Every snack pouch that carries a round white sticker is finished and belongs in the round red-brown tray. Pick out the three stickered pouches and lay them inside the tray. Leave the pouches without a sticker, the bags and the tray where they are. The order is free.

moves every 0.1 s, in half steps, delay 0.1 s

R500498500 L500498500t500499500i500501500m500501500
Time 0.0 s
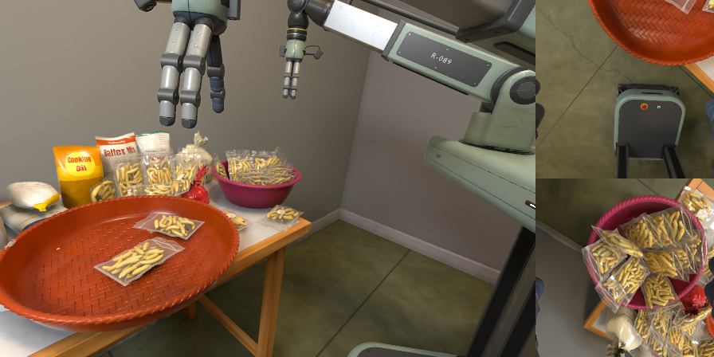C519 R516510476500600500489500401126t500425646i512574647m488574647e537456465 L478512338500600500511500599126t500575645i512426647m488426647e502458337

L506504508500504500500t500488500i500512500m500512500
L515514521500510502500i500512500m500512500
L529528539502520504500t500490500i500511500m500511500
L540540557502530508500t500493500i500511500m500511500
L550548572502538508500t500494500i500511500m500511500
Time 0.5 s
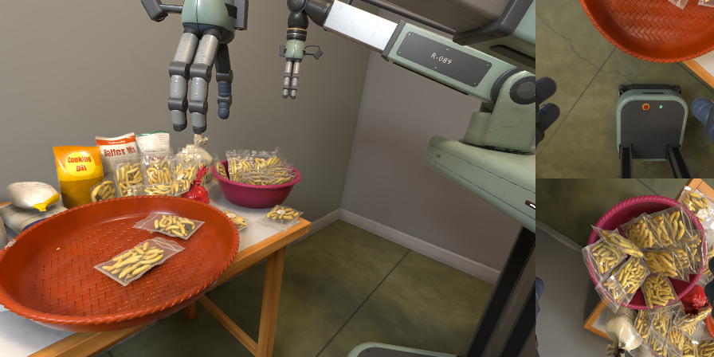C519 R516510476500600500489500401126t500425646i512574647m488574647e537456465 L480515342499600500517500599105t500562646i512440647m488440647e504459339

L555554580502542510500t500494500i500511500m500511500
L557558586502542508500t500494500i500511500m500511500
L559560586504544510500t500493500i500511500m500511500
L559558586504544510500t500492500i500511500m500511500
L559560586504544510500t500491500i500512500m500512500
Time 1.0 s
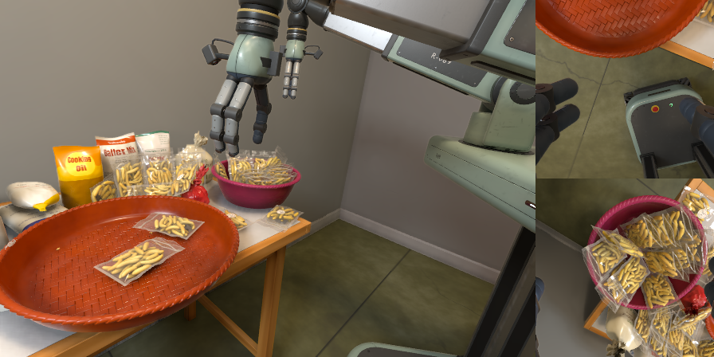C519 R516510476500600500489500401126t500425646i512574647m488574647e537456465 L491526358493600503545501589078t500552646i512457647m488457647e518469351

L559558586504544510500t500491500i500511500m500511500
L559560586502544508500t500491500i500505500m500505500
L559560586502544508500t500491500i500504500m500504500
L559560586504544508500t500489500
L559560586504544510500t500494499i500508499m500508499
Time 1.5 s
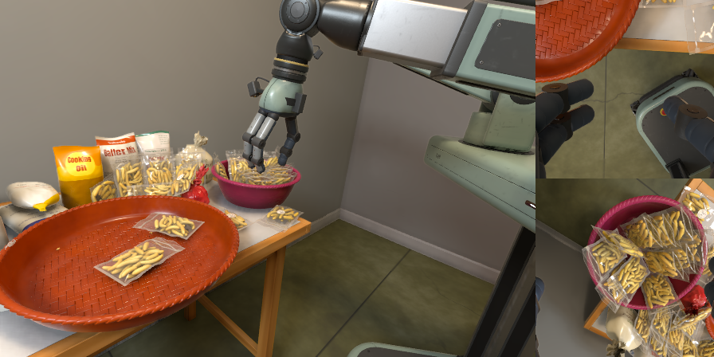C519 R516510476500600500489500401126t500425646i512574647m488574647e537456465 L503539376488599507570504571053t500539646i512468647m488468647e532480362

L559560586504544510500t500495499i500501499m500501499
L559558586504544510500i500499500m500499500
L559558586504544510500
L559558584504544508500
L559560584504544510500
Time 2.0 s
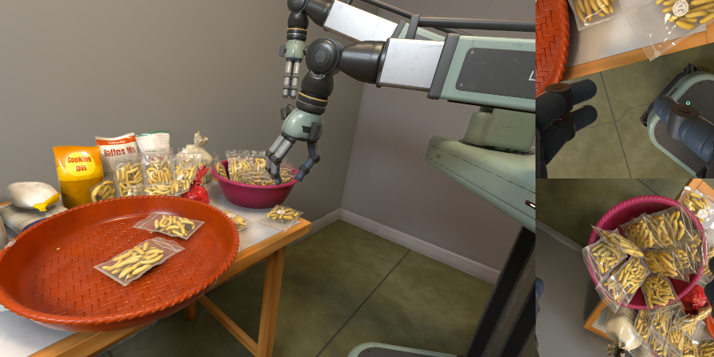C519 R516510476500600500489500401126t500425646i512574647m488574647e537456465 L515551394484598514588508546045t500532645i512470647m488470647e545491373

L559562586504544508500
L559566588502542508500
L553566584502540508500
L547568578502540508500
L534566561504540508500
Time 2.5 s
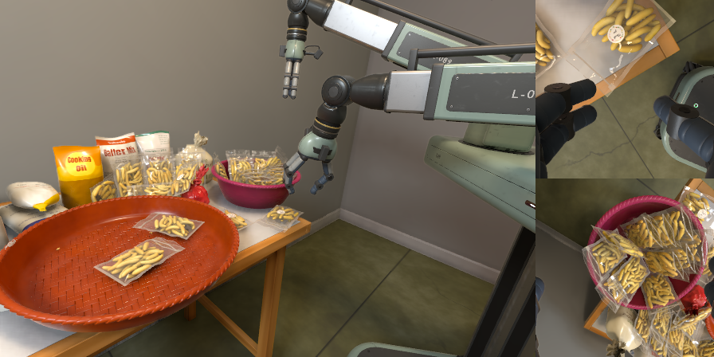C519 R516510476500600500489500401126t500425646i512574647m488574647e537456465 L526565412483597520597513519045t500532645i512469647m488469647e555502384

L519564543504538508500
L505556526504532508500
L497550516502526506500
L496536510502518504500
hold
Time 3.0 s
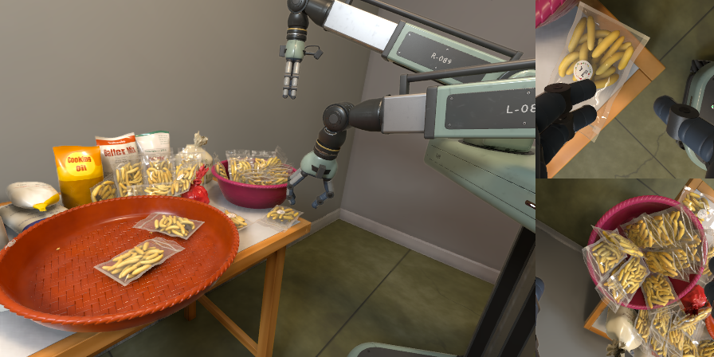C519 R516510476500600500489500401126t500425646i512574647m488574647e537456465 L529578420483595525598519494045t500532645i512469647m488469647e558514389

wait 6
L500498498
hold
hold
L496512506
L492526514
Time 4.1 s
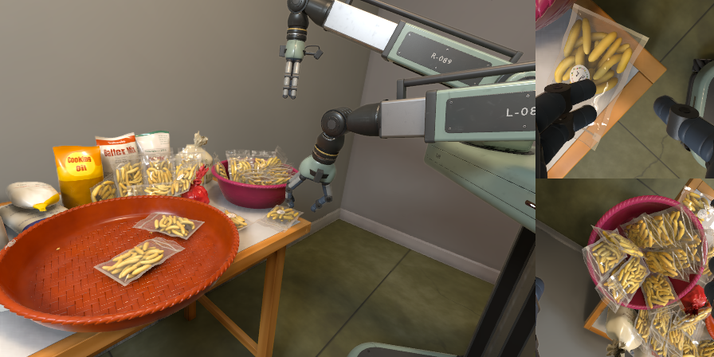C519 R516510476500600500489500401126t500425646i512574647m488574647e537456465 L529579420483595526598519493045t500532645i512469647m488469647e557515389

L487538522
L485542525
L485538523
L487532518
L490528514
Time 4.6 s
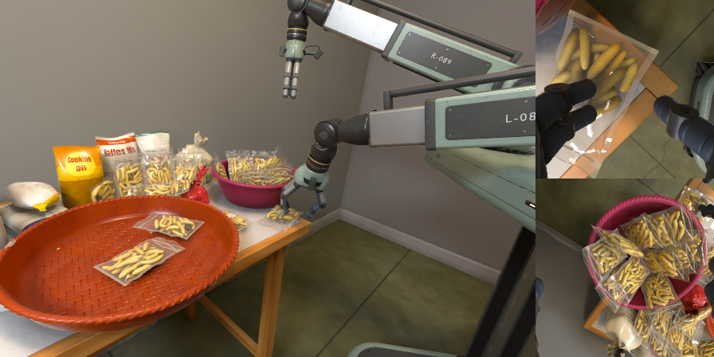C519 R516510476500600500489500401126t500425646i512574647m488574647e537456465 L526586425484595526598519493045t500532645i512469647m488469647e555521392

L492522512
L494516508
hold
L498504502m500499500
hold
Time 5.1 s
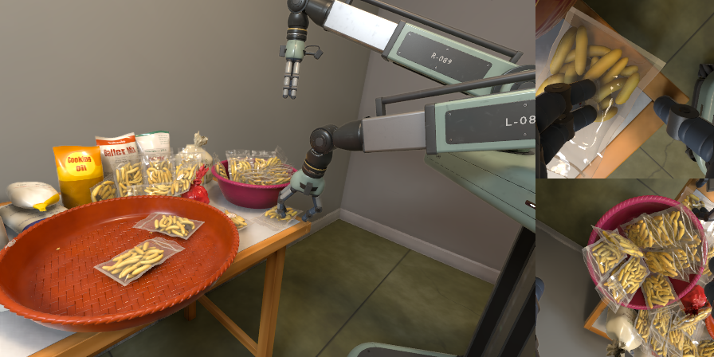C519 R516510476500600500489500401126t500425646i512574647m488574647e537456465 L525590426483595526598519493045t500532645i512469647m488470647e553524395

hold
L500500500i500499500
Lt500496500i500505500m500504500
L500502500m500505500
L500504500t500495500i500505500m500505500
Lt500496500i500505500m500505500
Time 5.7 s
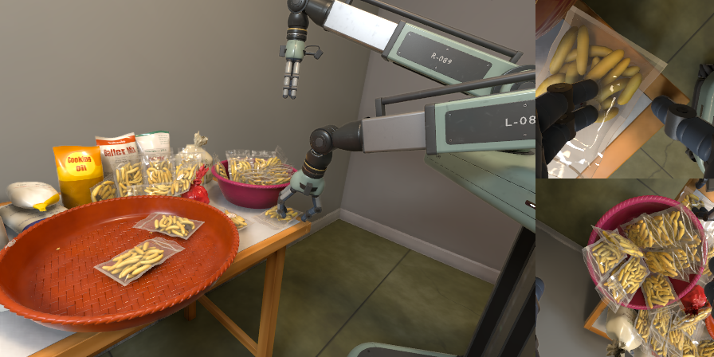C519 R516510476500600500489500401126t500425646i512574647m488574647e537456465 L525590427483595526598519493039t500529645i512473647m488472647e553525395

Lt500496500i500505500m500505500
Lt500496500i500505500m500505500
Lt500496500i500505500m500505500
Lt500496500i500505500m500505500
Lt500496500i500506500m500505500
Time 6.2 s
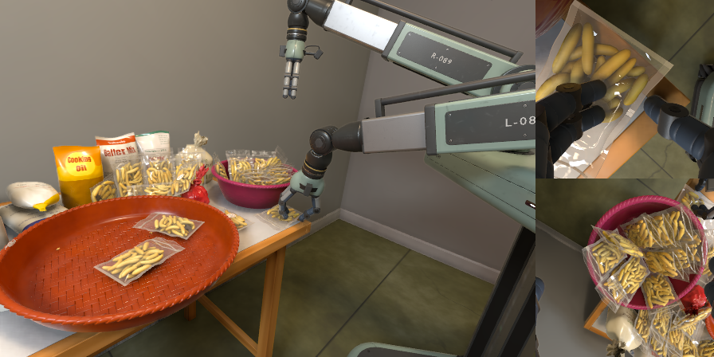C519 R516510476500600500489500401126t500425646i512574647m488574647e537456465 L525590427483595526598519493027t500523645i512479647m488478647e553525395

Lt500496500i500506500m500505500
Lt500496501i500506500m500505500
Lt500496500i500506499m500506499
Lt500495500i500507499m500506500
Lt500494500
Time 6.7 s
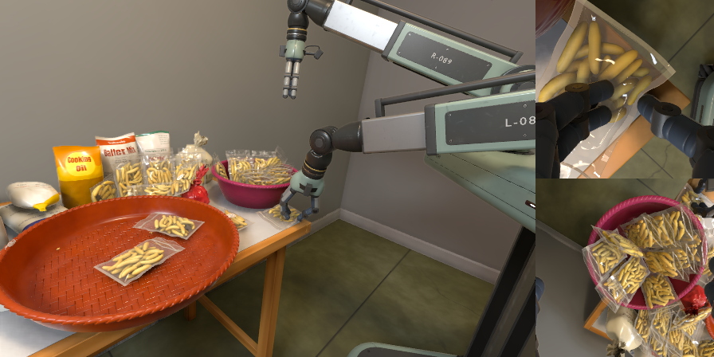C519 R516510476500600500489500401126t500425646i512574647m488574647e537456465 L525590427483595526598519493017t500518646i512484647m488483647e553525395

Lt500494500i500506500m500505500
Lt500494499i500507499m500506499
Lt500493499i500507499m500507499
Lt500493499i500508499
Lt500493499i500508499m500506499
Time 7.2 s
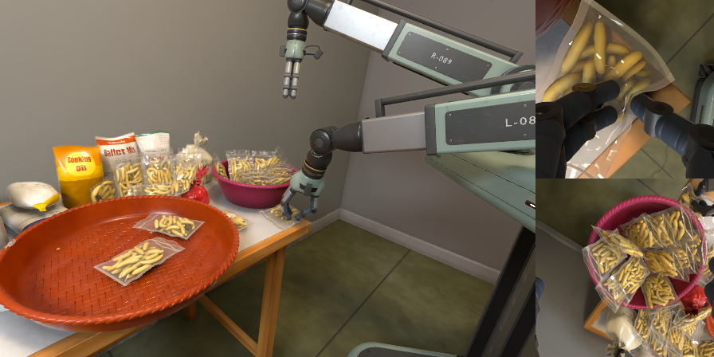C519 R516510476500600500489500401126t500425646i512574647m488574647e537456465 L525590427483595526598519493006t500512646i512489648m488488647e553525395

L500498498t500499499i500506498m500507499
L502484490i500503498
L505468480m500507499
L507452472m500507499
L507440468m500507499
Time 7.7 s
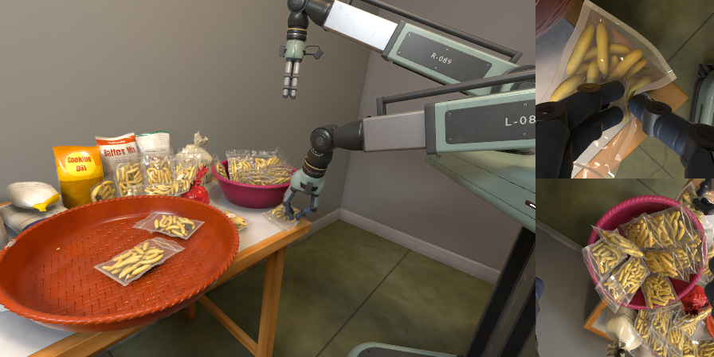C519 R516510476500600500489500401126t500425646i512574647m488574647e537456465 L525589426483595526598519493003t500512646i512492647m488492647e553523394

L505432468t500498499i500501500m500502499
L503424472t500494498i500504499m500504498
L495408476t500490496i500507497m500507496
L491394480t500490495i500508496m500508496
L487384484
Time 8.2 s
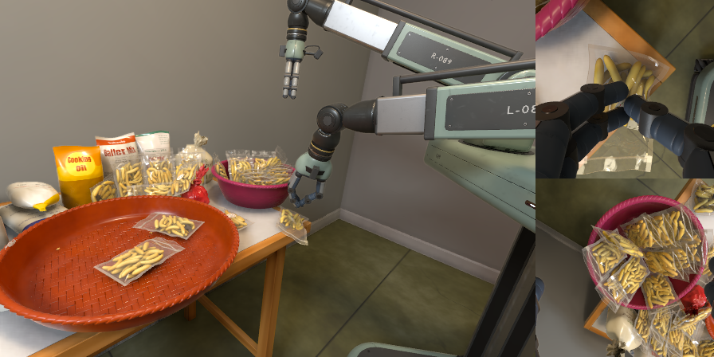C519 R516510476500600500489500401126t500425646i512574647m488574647e537456465 L526573419483595526598519493000t500506644i512496645m488498646e555509388

L484386485t500493497i500505498
L486402490
L488426492
L494456496
L496478498t500499500i500500501m500501499
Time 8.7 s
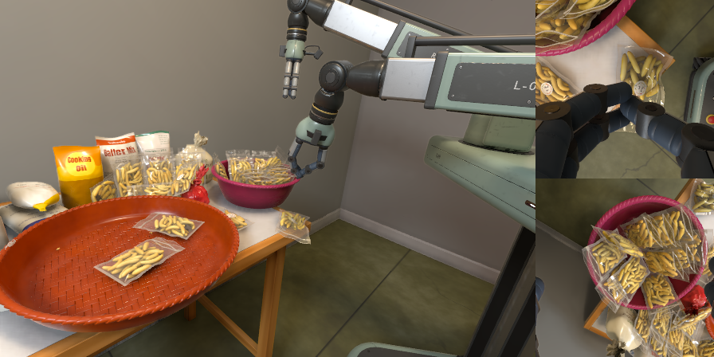C519 R516510476500600500489500401126t500425646i512574647m488574647e537456465 L523553417483595526598519493000t500505643i512497645m488498645e553494386

Lt500501501i500499501m500501500
L500496498m500501500
Lm500501500
Lt500499500i500501500
hold
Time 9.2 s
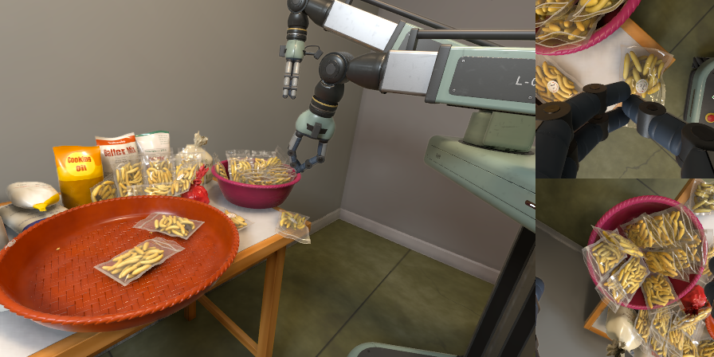C519 R516510476500600500489500401126t500425646i512574647m488574647e537456465 L523551417483595526598519493000t500507645i512496646m488497646e553493386

hold
hold
hold
hold
hold
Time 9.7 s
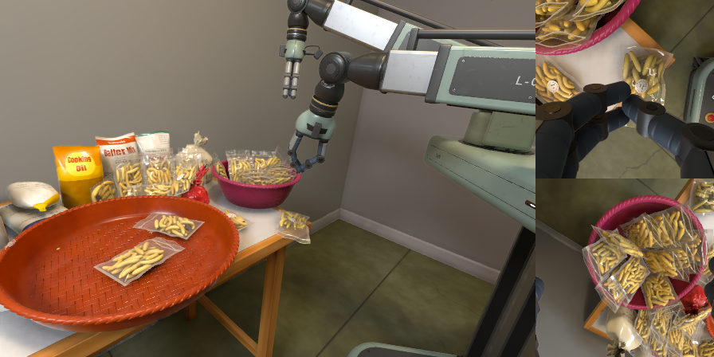C519 R516510476500600500489500401126t500425646i512574647m488574647e537456465 L523551417483595526598519493000t500507645i512496646m488497646e553493386

L502504502500492500500
L504508504502484500500t500504500i500495500m500495500
L508516506502474500500t500518501i500482501m500483501
L510520508504468502500t500526501i500470501m500471501
L512524508504462502500t500526500i500473500
L512524510504460502500i500482500m500480500
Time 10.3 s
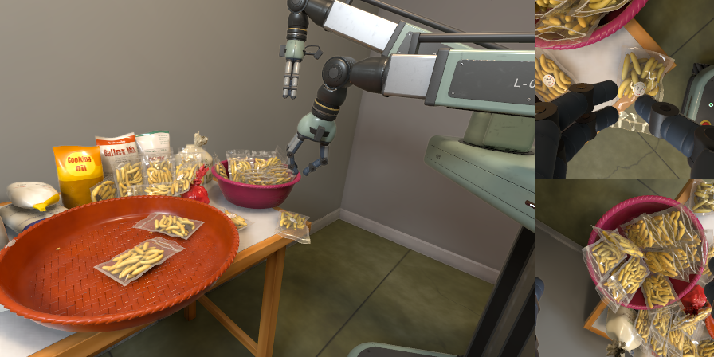C519 R516510476500600500489500401126t500425646i512574647m488574647e537456465 L524553418480595525598519505022t500522646i512481647m488483647e555495387

L512524510504460500500m500489499
L512524510504460500500i500496500
L512524510504462502500
L512522510504462502500
L512524510504460502500
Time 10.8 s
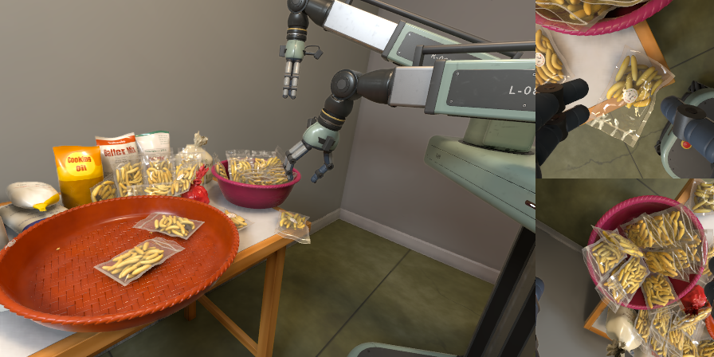C519 R516510476500600500489500401126t500425646i512574647m488574647e537456465 L526559420472594520592520535058t500538645i512463647m488463647e562501391

L512524510504460502500
L512524510504460502500
L512524510504460502500
L512524510504460500500
L512524510504460500500
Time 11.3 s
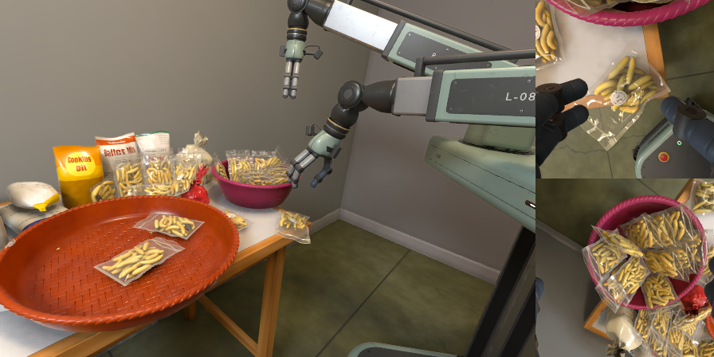C519 R516510476500600500489500401126t500425646i512574647m488574647e537456465 L528564422466593515580520557058t500538645i512463647m488463646e566504395

L510522510504462500500
L510524510504462502500
L510524510504460502500
L512524510504460502500
L512524510504460502500
